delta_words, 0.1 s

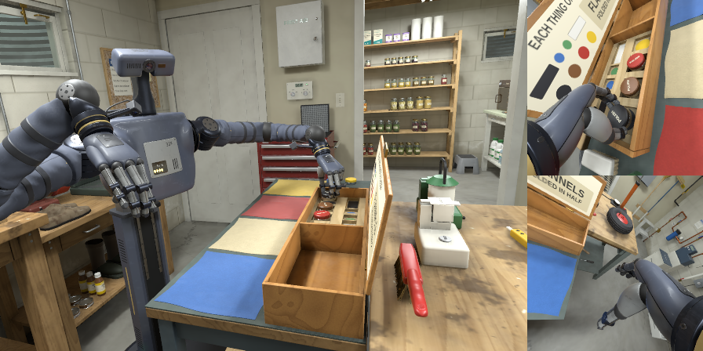R -261 185 589, 0 100 0, 78 0 -62, 96, tips 15 -12 123, 21 106 124, 4 106 125, -13 107 122, -28 104 102. L 207 364 1126, 0 100 0, -37 0 93, 45, tips 15 -16 124, 24 -76 125, 7 -77 126, -10 -42 56, -22 -42 51. Base. Camera 432, -2 25 97, 100 7 0

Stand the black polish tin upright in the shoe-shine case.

R right 0 L down 6 close 15t501483497i499509498m500510498r500500500l500500500 B500500500
